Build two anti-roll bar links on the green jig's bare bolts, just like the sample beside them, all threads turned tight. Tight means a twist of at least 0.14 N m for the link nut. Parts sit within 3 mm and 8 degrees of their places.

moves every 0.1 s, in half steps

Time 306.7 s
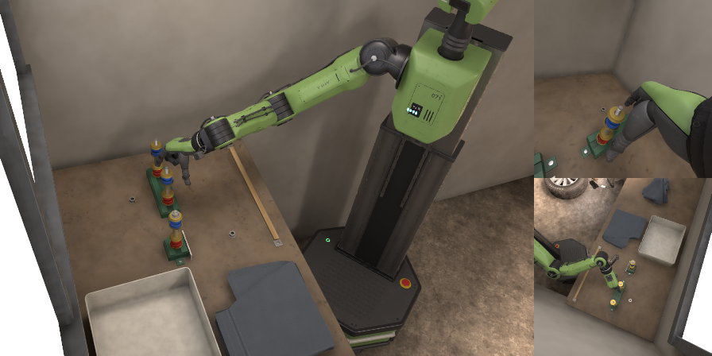C547 R468792520485598486415494552059t515496624i515598626m506543574r490540566e540766570

R576524517513496490500i500487500
R572534502513486490500i500489500
R562536486510476490500i500489500
R554538475509468492500t500501498i500488500
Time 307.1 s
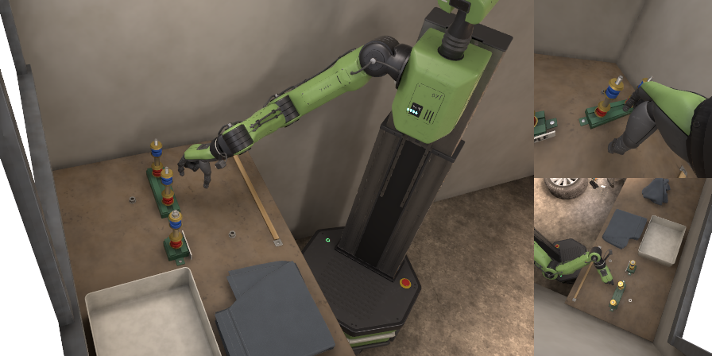C547 R482798520492599493409496541045t515504625i515584626m506543574r490540566e545771575

R550536468507464493500t500506499i500489500
R545536463507462493500t500509500i500488500
R544536459506460494500t500510500i500495500
R544536459506460494500t500510500i500495500
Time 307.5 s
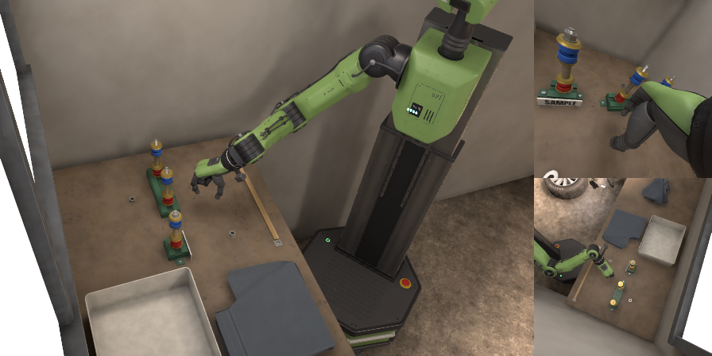C547 R492806513498600497401498514030t515513625i515572626m506543574r490540566e552776575

R544536459504460496500t500509500
R547536459503460497500t500501500
R548538458503460497500t500508498i501489497m500500499r500500499
R550538456501460499500t500503500i500499500m500501500r499500500
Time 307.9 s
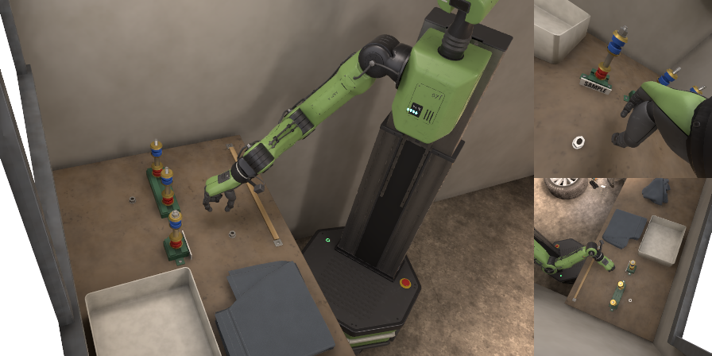C547 R501813505500600499401500486019t515521624i516566624m506543574r490540566e559781574

R551540455501462499500t501509499i501493499m500500499
R548536458500464500500t501516496i502487496m500500497r500500498
R544532462500468500500t500501500i500504500m500500501r501500500
R534524472500476500500t499496501m500500501
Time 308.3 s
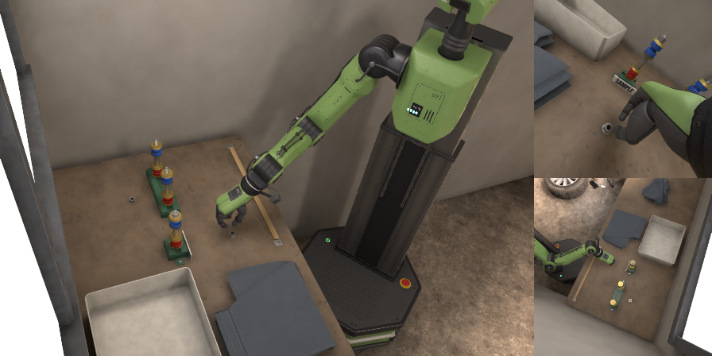C547 R511820497500600500408500462008t516530623i517562624m506543573r490540565e567786572

R523516480500486500500i498512503
R511508492500492500500r500500501
hold
R501500499
hold
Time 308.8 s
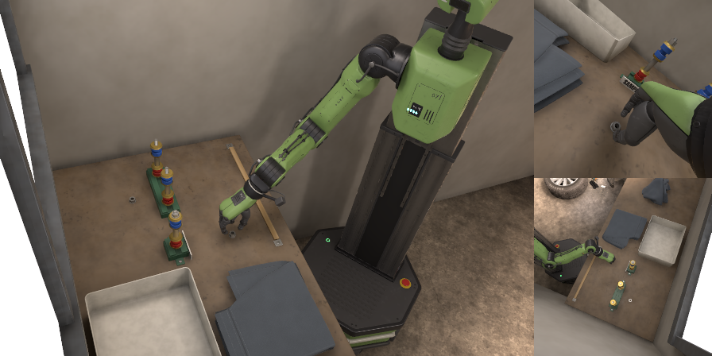C547 R513822496500600500410500457019t515523624i515570626m506543574r490540566e569787571

hold
hold
R500510500
R499520501500498500500
R500524503
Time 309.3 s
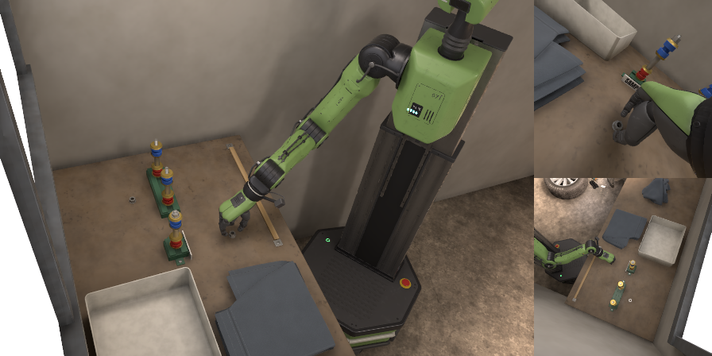C547 R513825496500600500410500456019t515523624i515570626m506543574r490540566e570787571

R501518501500498500500
R501510501
R500504500
hold
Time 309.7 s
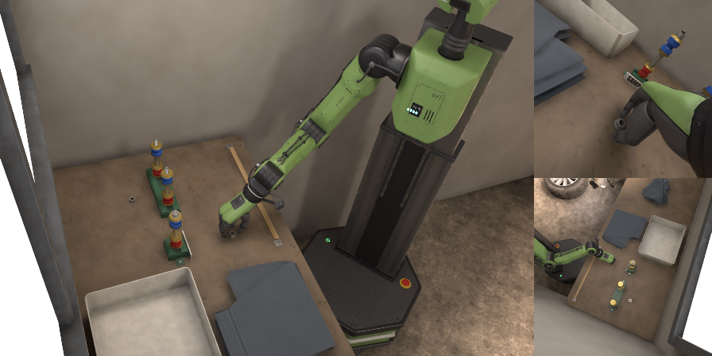C547 R513827496500600500410500456019t515523624i515570626m506543574r490540566e571788571

hold
Rt500505500i500495500
Rt500506500
Ri500494500
R500500500t500505500i500494500
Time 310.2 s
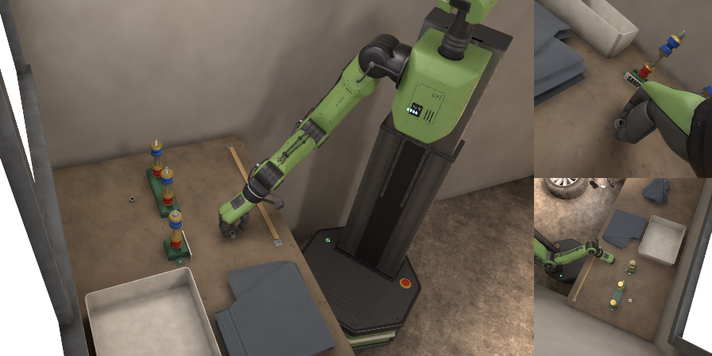C547 R513826496500600500410500456011t515529624i515566626m506543574r490540566e570787571

Rt500504500i500494500
Rt500504500i500493500
Rt500505500i501493500
Rt500503499i501495498
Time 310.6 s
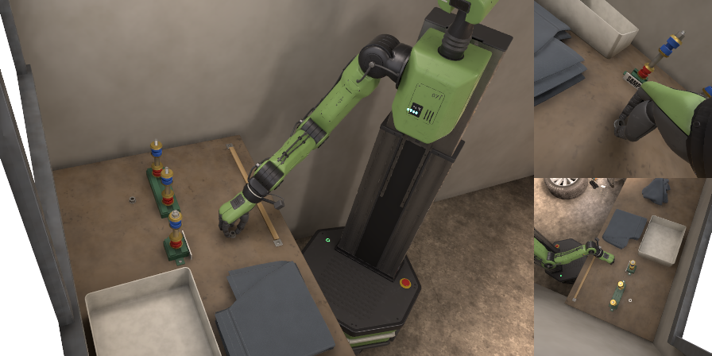C547 R513826496500600500410500456006t515531625i515561627m506543574r490540566e570787571

Rt501507498i502492497m500500498r500500498
Rt501512496i502488495m500500497r500500497
Ri501489496
R501494499t501513496i501489496m500500497r500500497
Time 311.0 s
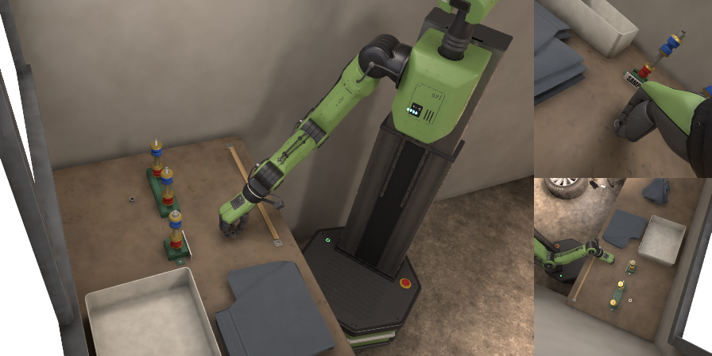C547 R513827496500600500410500456004t515532624i516560625m506543571r490540563e570787571

R499488499500502500500m500500497r500500497
R484476501500508500500t501512497m500500497
R467464507501514501500m500500497r500500497
R450448510501522501500
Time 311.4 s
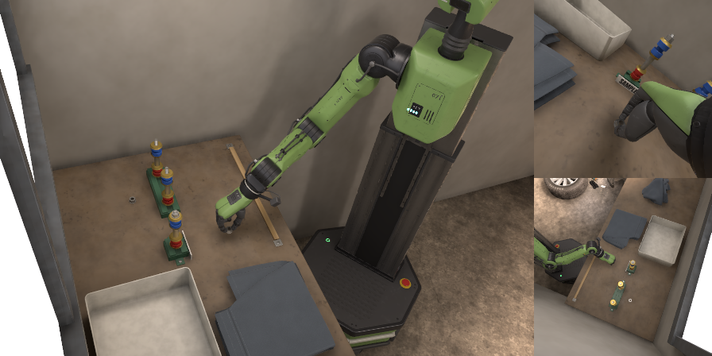C547 R509821497500600501407500462004t515533624i516560625m506544568r490540560e568786571

R439434515501528501500m500500497r500501497
R433426518501532501500
R431424521503532503500m500500497r500501498
R431424524501532504500
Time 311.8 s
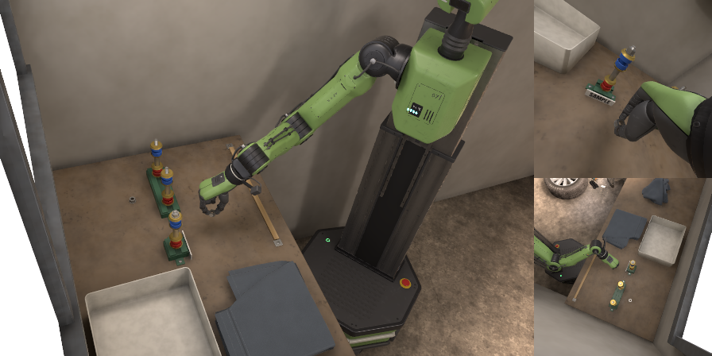C547 R495806500499600502401499484004t515533624i516560625m506544565r490541557e556780566

R432424525500532503500m500501498r499501499
R433422527500532503500
R432422528500530503500
R432424531500530503500m500501499r500501499
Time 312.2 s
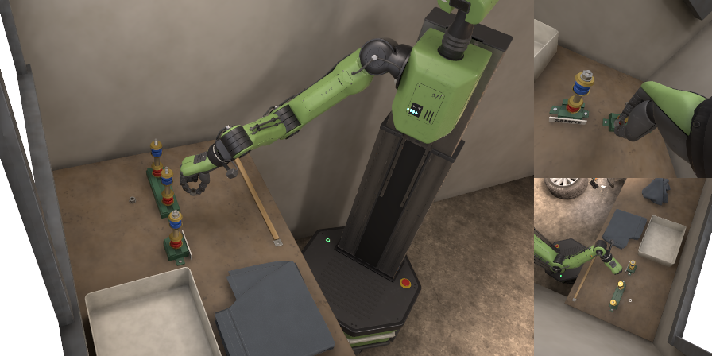C547 R481790505498600502400498506005t515533624i516560625m506545563r489542556e546771562

R433428535499528501500
R438438537497528503500
R442452538497526503500
R450474535499524499500
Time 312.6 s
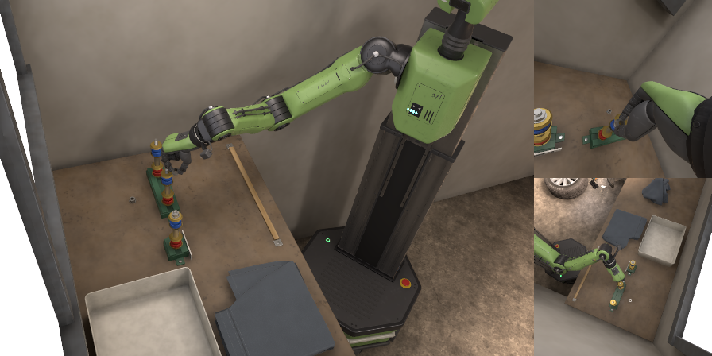C547 R468778512497600500403497526005t515533624i516560625m507546563r490543556e537761559

R459492532499522496500
R472504525499516496500
R483508517500510497500
R493506510
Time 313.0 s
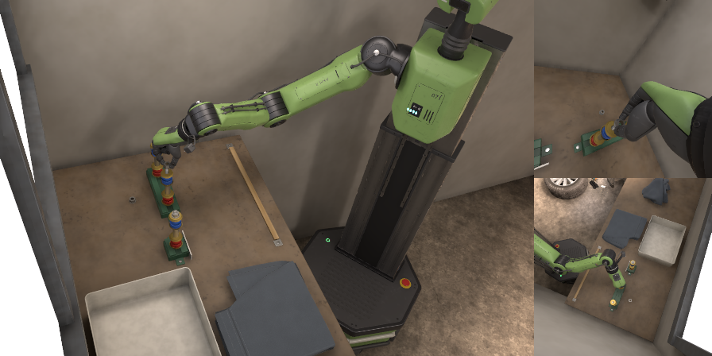C547 R462779517500600500407500536005t515533624i516560625m507546563r490543556e534757558

R499502504500502500500
hold
hold
R500502500500502500500
R500504500500504497500
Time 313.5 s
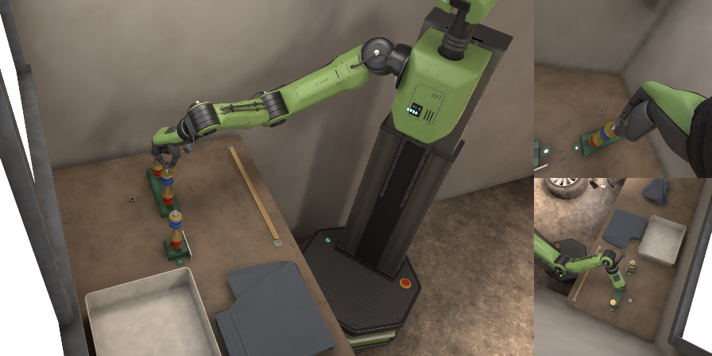C547 R462780517500600499407501537005t515533624i516560625m507546563r490543556e534757559

R500506500500504497500
R500506500500504497500
R500510500
R500512500
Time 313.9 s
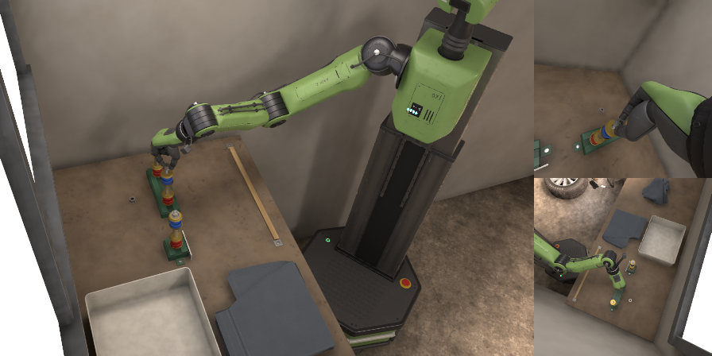C547 R462781517502600499408502539005t515533624i516560625m507546563r490543556e534757558

R500518500
R500518500
R501512499
hold
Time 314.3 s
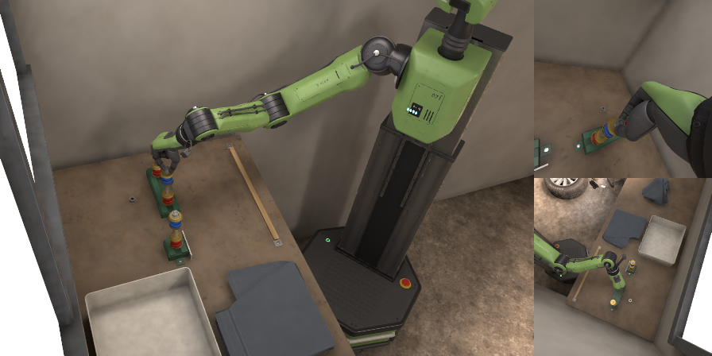C547 R462784517502600499408502539005t515533624i515560625m507546563r490543556e535758558

hold
R501500501i502489497m500500501
Rt500500499i500500499m500500502r500500502
R500500500500500500500t499495500i500505500r500499502
Rt496496500i503504500m500500503r500499503
Rt492499500i508501500
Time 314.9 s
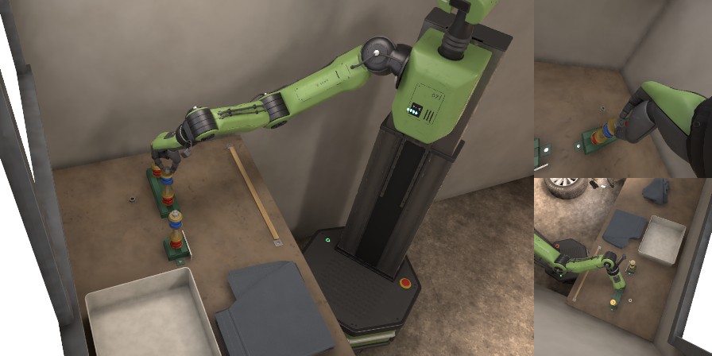C547 R462784517502600499408502539011t513529624i517564625m507545565r490542558e535758558

Rt488503500i511497500m500500502r500500502
Rt489506500i511494500m500500502
Rt495507500i505493500r500500502
Rt503510499i498490498
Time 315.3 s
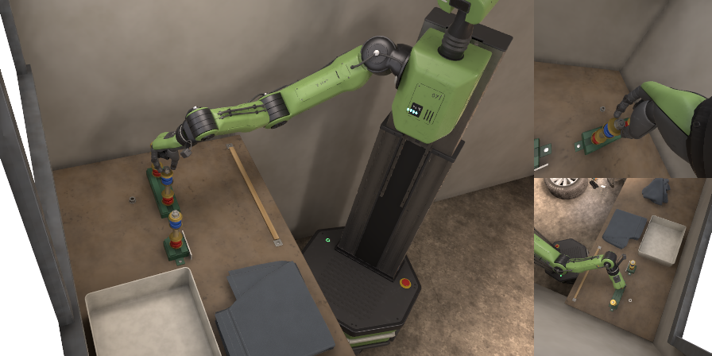C547 R462784517502600499408502539002t502535624i529558626m507545568r490542560e535758558

Rt509512499i494487497m500500501
Rt512509499
Ri495492497
hold
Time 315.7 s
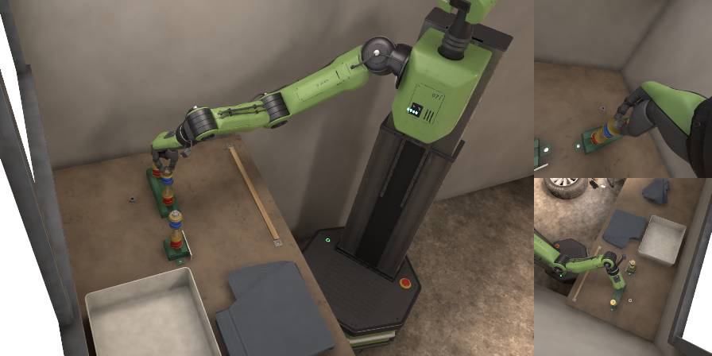C547 R462784517502600499408502539000t506536625i525557626m507545568r490542561e535758558

Rt510509498i495491496m500500501
Rt510510497i496491496r500500501
Rt511511496i496490495
Ri496489495
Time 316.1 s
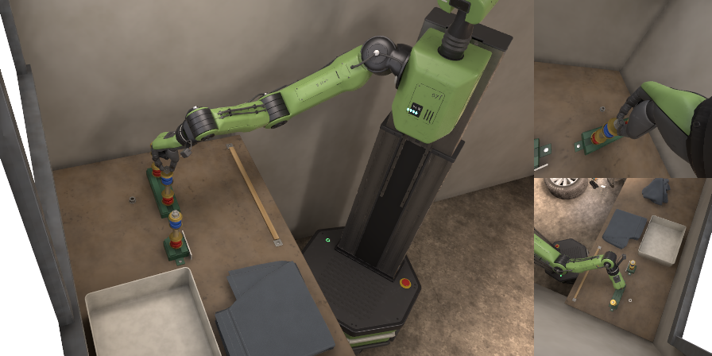C547 R462784517502600499408502539003t511534625i520559626m507545569r490542562e535758558

Rt509512495
Rt508513495i498488496
Rt504500499i498501500
Rt503498500i499503500
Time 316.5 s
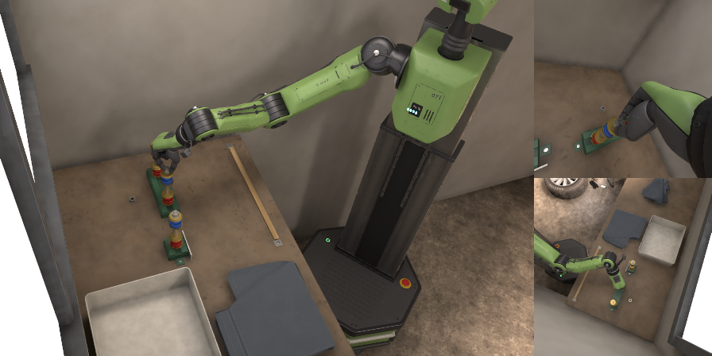C547 R462785517502600499408502539006t516532625i516561626m507545569r490542562e535758558

Rt502496500i499505500
Rt499497500i500504500
Rt493498500i505502500
Rt488502500i510498500
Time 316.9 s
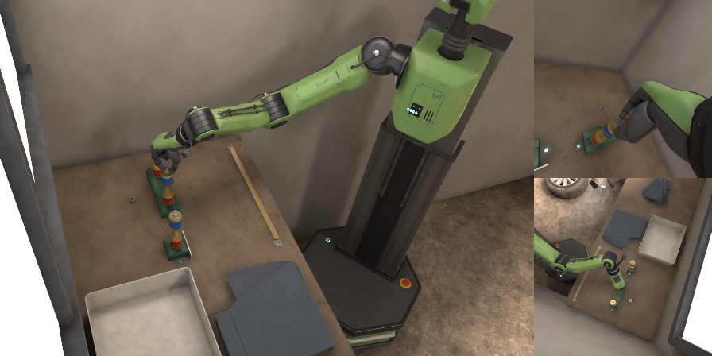C547 R462784517502600499408502539011t513529625i518565626m507545569r490542562e535758558

Rt486505500i512494500
Rt491507500i508493500
Rt500509500i502491499
Rt508512499i496489497
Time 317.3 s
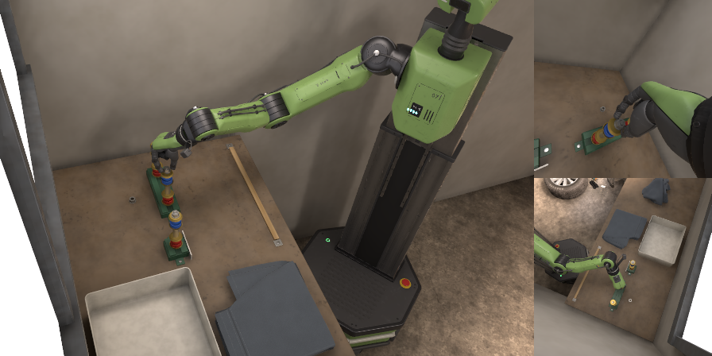C547 R462784517502600499408502539000t503536625i528556625m507545569r490542562e535758558

Rt511513498i494487496
Rt511508499i495492497
hold
Rt511508498i495492497
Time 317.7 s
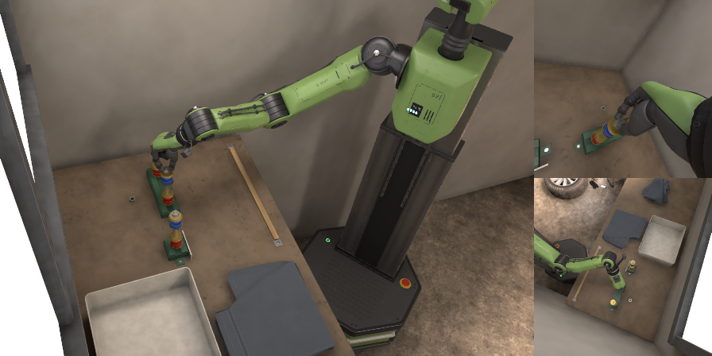C547 R462784517502600499408502539000t506536625i525556626m507545569r490542562e535758558

Rt511509497i495492496
Rt511510496i495491496
Rt510511496
Rt510512496i497489496
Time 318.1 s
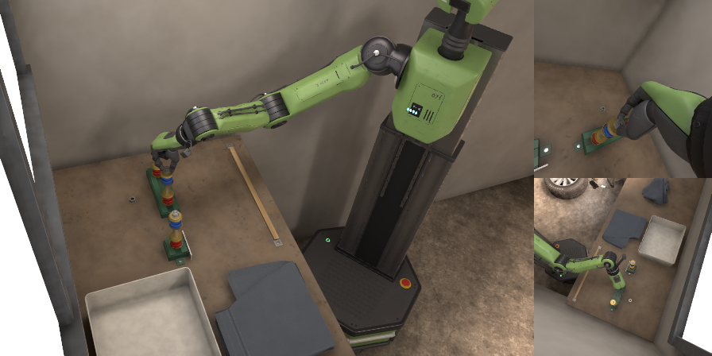C547 R462785517502600499408502539004t512533625i520559626m507545569r490542562e535758558

hold
hold
Rt503499499i498502500
Rt502496499i498505500
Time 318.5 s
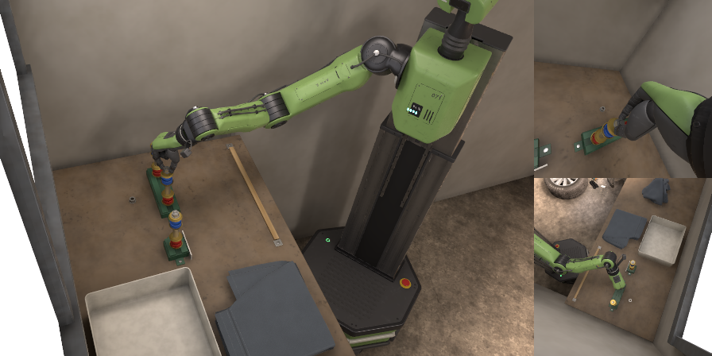C547 R462784517502600499408502539006t516532625i516561626m507545569r490542562e535758558

R501500499t501496499
Rt496497500i503503500
Rt490501500i509500500
Rt486505500i512496500
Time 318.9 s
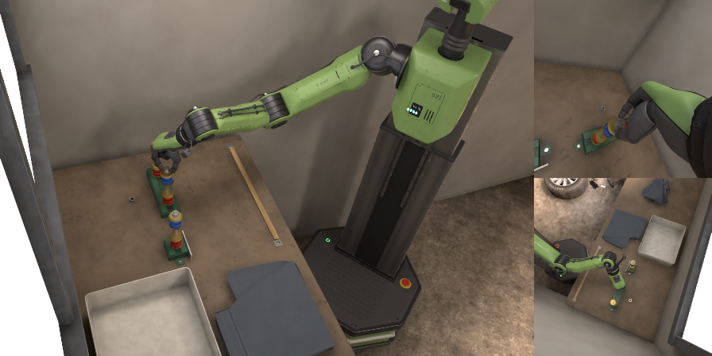C547 R462785517502600499408502539010t510529624i521564626m507546569r490542562e535758558

Rt488507500i510494500
Rt496508500i504493499
Rt505510499i498490497
Rt510513498i494487496
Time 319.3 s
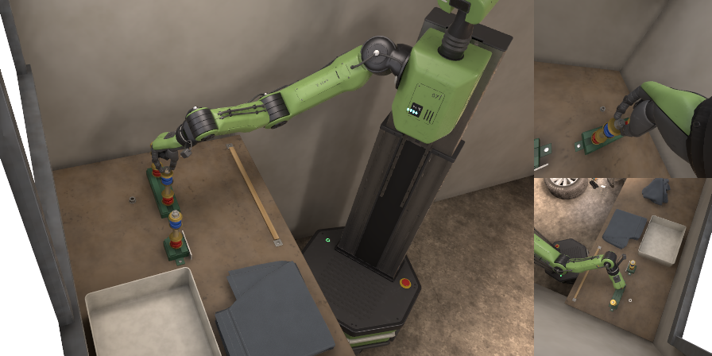C547 R462785517502600499408502539000t504538624i527555625m507546569r490542562e535758558

Rt511508499i495491497
hold
Rt511507499i496492497
Rt511508498i496492497
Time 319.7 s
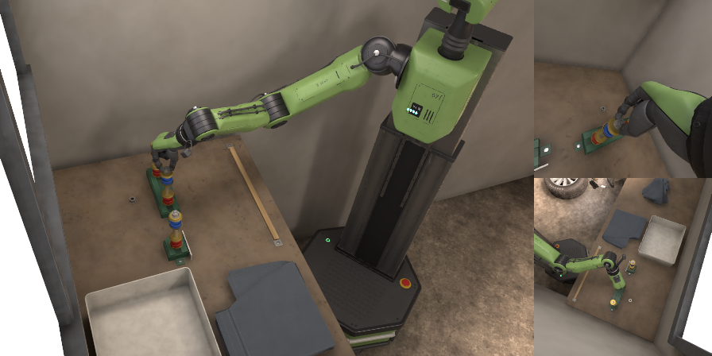C547 R462784517502600499408502539000t507536625i524557626m507546569r490542562e535758558

Rt511509497i495491496
Rt511510496i495491496
Rt510512496i495490496
Rt509513496
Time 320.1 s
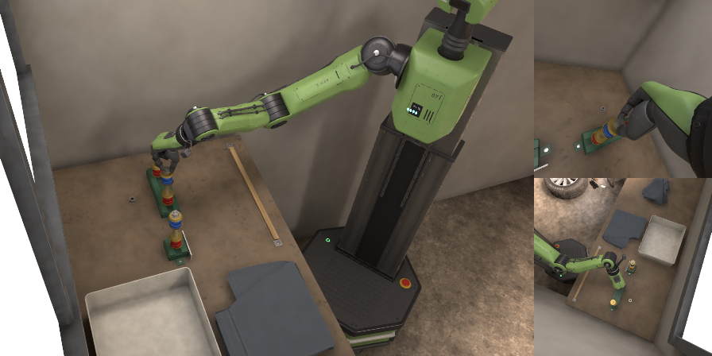C547 R462785517502600499408502539004t513533625i518559626m507546569r490542562e535758558

hold
Rt503500499i498501500
Rt502497499i499504500
Rt502495500i499505500
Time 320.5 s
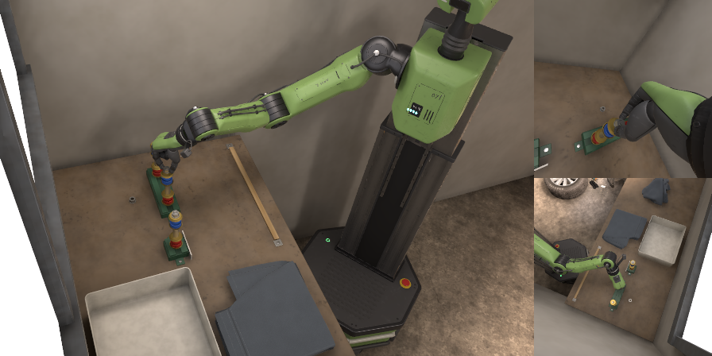C547 R462785517502600499408502539008t516531624i515562626m507546569r490542562e535758558

Rt498497500i501503500
Rt493499500i507501500
Rt488503500i511497500
Rt487506500i512494500
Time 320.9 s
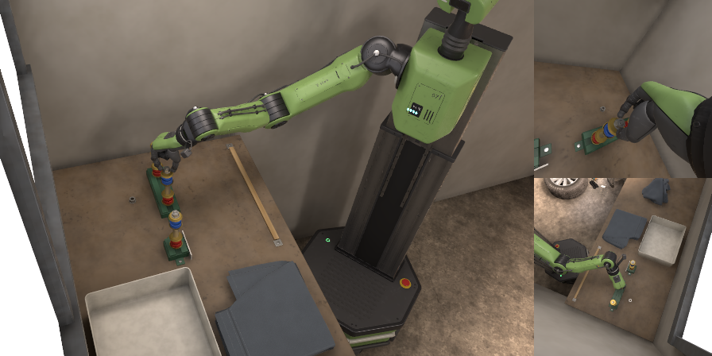C547 R462785517502600499408502539009t508530625i524563626m507546569r490542562e535758558

Rt493507500i507493499
Rt501510499i500491498
Rt508512498i494488496
Rt510512498i494488496
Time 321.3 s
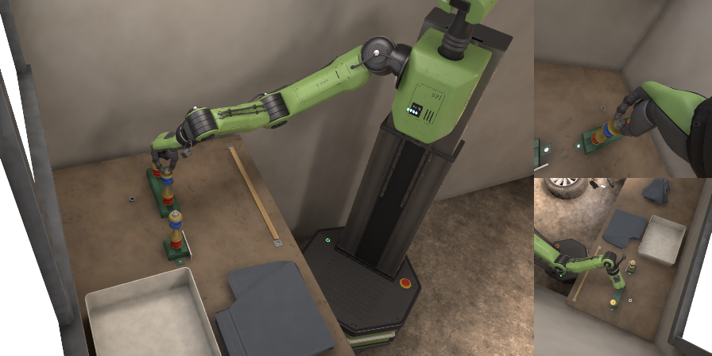C547 R462785517502600499408502539000t504538624i526555625m507546569r490542562e535758558

Rt511507499i496492498
Ri496492498
Rt511508498i495492497
Rt511509497i495491496
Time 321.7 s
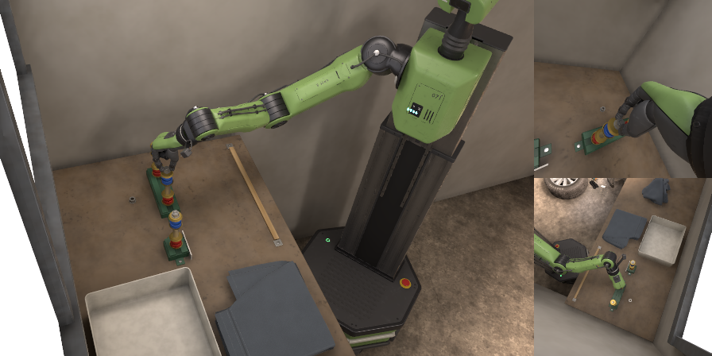C547 R462784517502600499408502539001t508535625i523557626m507546569r490542562e535758558

Rt510510496i495490495
Rt510511496
Rt510512496i497489496
Rt508513496
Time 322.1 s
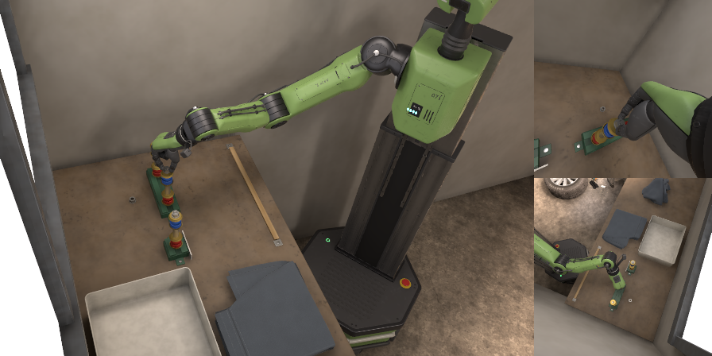C547 R462785517502600499408502539005t514533625i518560626m507546569r490542562e535758558

hold
Rt502498500i498502500
Rt502495500i499505500
Rt500495499
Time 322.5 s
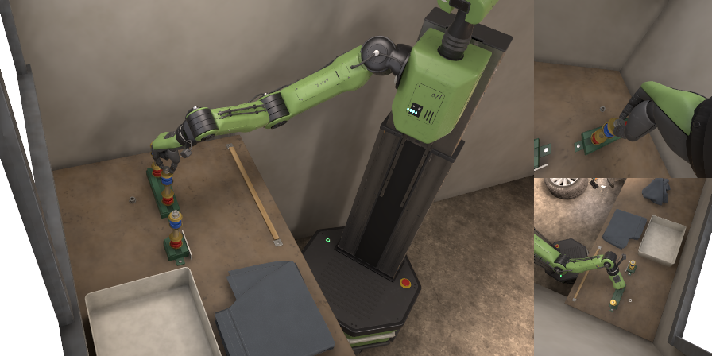C547 R462785517502600499408502539009t516530625i516563626m507546569r490542562e535758558

Rt495498499i504503499
Rt489501500i509499500
Rt487505500i512495500
Rt490507500i509494500
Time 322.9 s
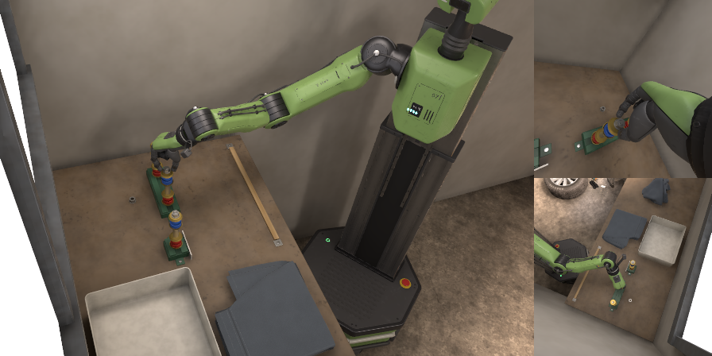C547 R462785517502600499408502539008t505531625i526562626m507546569r490542562e535758558

Rt498509500i503492499
Rt506511499i497489497
Rt510513498i494487496
Rt511508499i495491497
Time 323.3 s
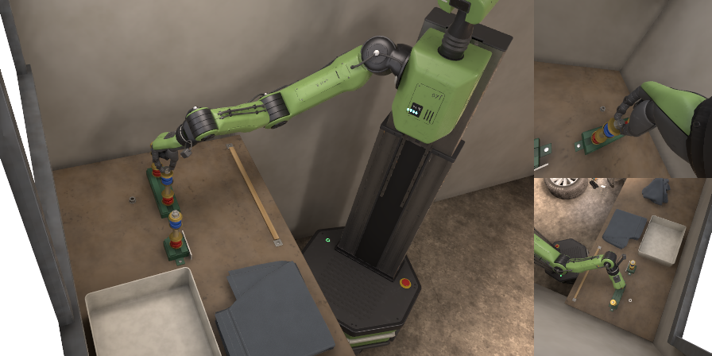C547 R462785517502600499408502539000t505538624i526555625m507546569r490542562e535758558

hold
Rt511507498i496492497
Ri495492496
Rt511509497i495491496
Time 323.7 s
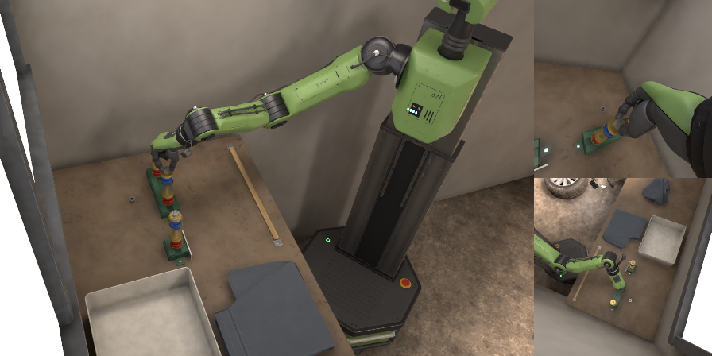C547 R462785517502600499408502539001t508535625i523558625m507546569r490542562e535758558

Rt511511496i495490496
Ri496489496
Rt509513496
hold
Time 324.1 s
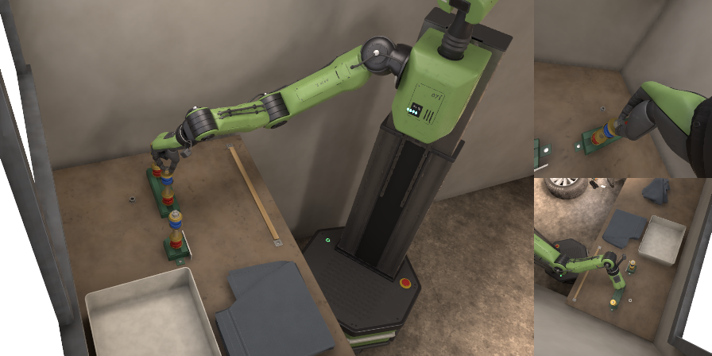C547 R462785517502600499408502539005t514533625i516560626m507546569r490542562e535758558

Rt503500500i499501500
Rt502497499i499504500
Rt501496499i499505500
Rt497497499i502503499
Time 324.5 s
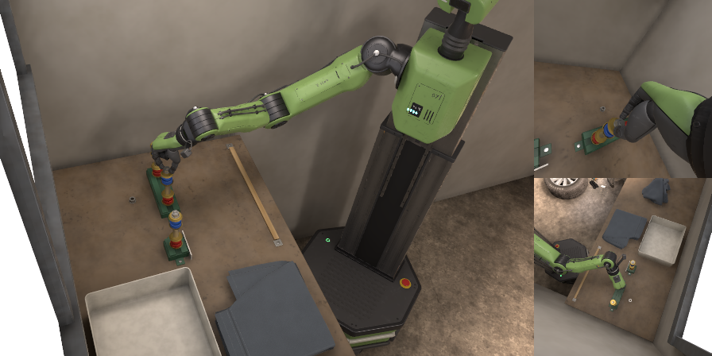C547 R462785517502600499408502539010t516530624i515564626m507546569r490542562e535758558

Rt491499500i507501500
Rt487503500i511497500
Rt488506500i512494500
Rt495508500i506493499
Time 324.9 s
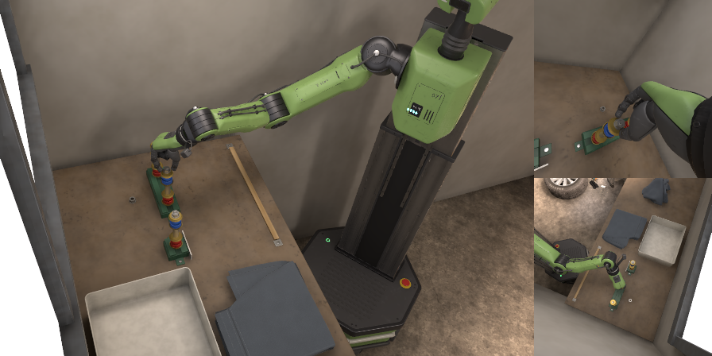C547 R462785517502600499408502539005t503533624i528560626m507546569r490542562e535758558

Rt503510499i499490498
Rt509513499i494488497
Rt511508499
hold
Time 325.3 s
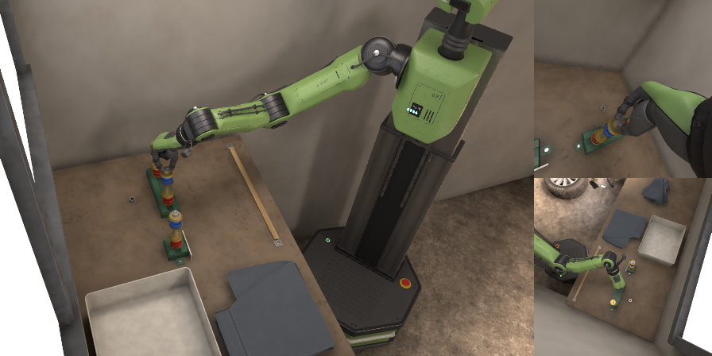C547 R462784517502600499408502539000t505538625i526556625m507546569r490542562e535758558

Rt511507499i496492497
R500502500t510508498i495492496
Rt511509497i495491496
Rt511510496i495491496
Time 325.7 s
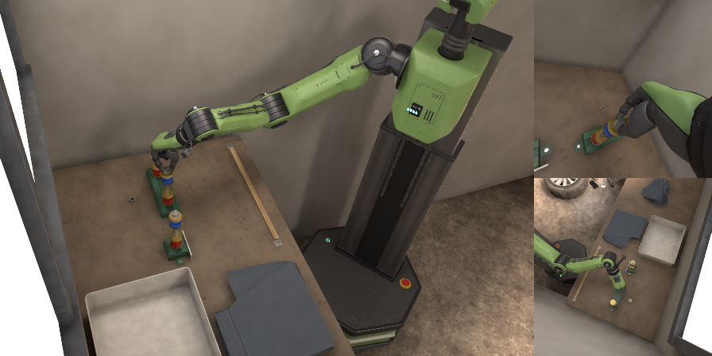C547 R462785517502600499408502539002t509535625i522558626m507546569r490542562e535758558

Ri496490496
Rt510512496i497489496
Ri498488496
Rt504500500i498501500
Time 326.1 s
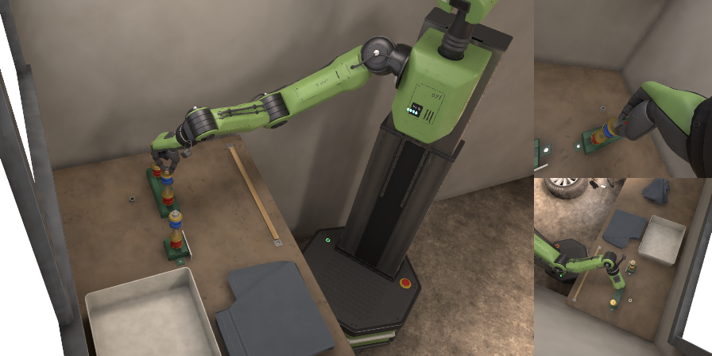C547 R462785517502600499408502539005t515533625i516560626m507546569r490542562e535758558

Rt502498500i498503500
Rt501496500i499505500
Rt499496499i500504499
Rt494498500i506502500
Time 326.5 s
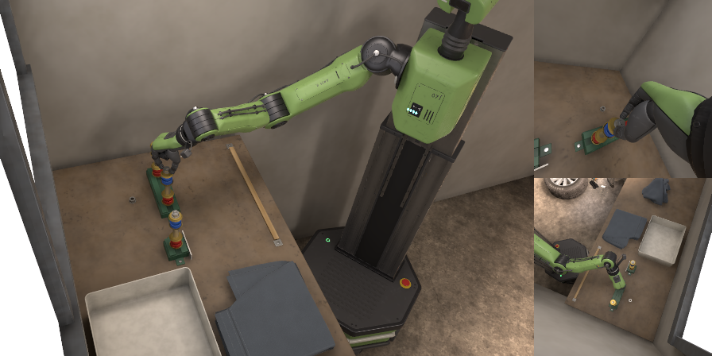C547 R462785517502600499408502539011t516529625i515564625m507546569r490542562e535758558

Rt489502500i511498500
Rt487506500i513494500
Rt491507500i508493500
Rt499509499i501491499
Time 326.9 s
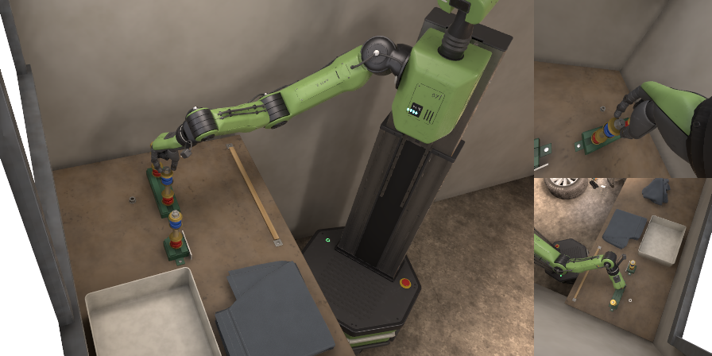C547 R462785517502600499408502539003t502534625i529559626m507546569r490542562e535758558

Rt507512498i495489497
Rt510513498i493487496
Rt511507499i495492497
hold
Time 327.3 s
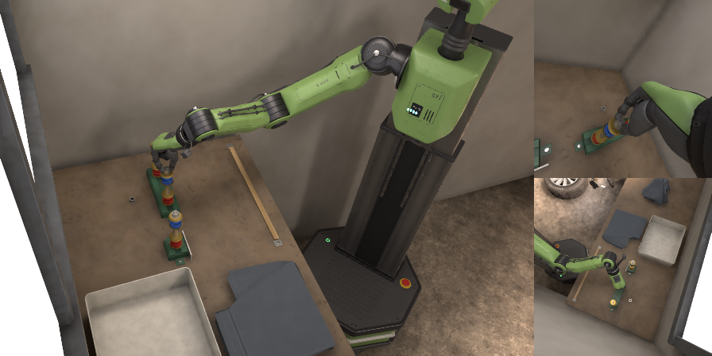C547 R462785517502600499408502539000t505537625i525556626m507546569r490542562e535758558

Rt511507498i496492496
Rt511509497
Ri495491496
Rt511511496i496490496
